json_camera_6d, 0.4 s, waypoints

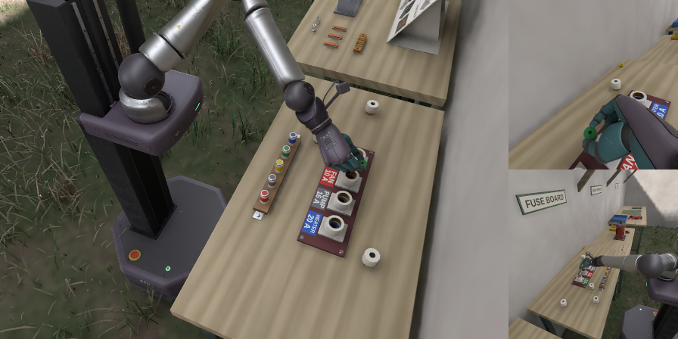R 279 -19 976, 73 40 55, 3 79 -61, 9, tips 15 31 124, 15 65 126, 7 44 69, -10 41 62, -21 40 56. Base. Camera 848, 0 -61 -79
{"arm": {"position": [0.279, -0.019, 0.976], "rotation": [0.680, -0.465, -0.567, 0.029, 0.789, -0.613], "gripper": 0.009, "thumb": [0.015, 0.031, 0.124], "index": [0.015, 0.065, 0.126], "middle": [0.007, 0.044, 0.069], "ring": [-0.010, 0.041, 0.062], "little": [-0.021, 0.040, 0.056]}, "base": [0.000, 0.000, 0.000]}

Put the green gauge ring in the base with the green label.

{"arm": {"position": [0.286, -0.060, 1.027], "rotation": [0.676, -0.505, -0.536, 0.109, 0.789, -0.605], "gripper": 0.000, "thumb": [0.016, 0.037, 0.123], "index": [0.015, 0.061, 0.125], "middle": [0.006, 0.044, 0.069], "ring": [-0.010, 0.041, 0.062], "little": [-0.021, 0.040, 0.056]}, "base": [0.001, 0.000, 0.000]}
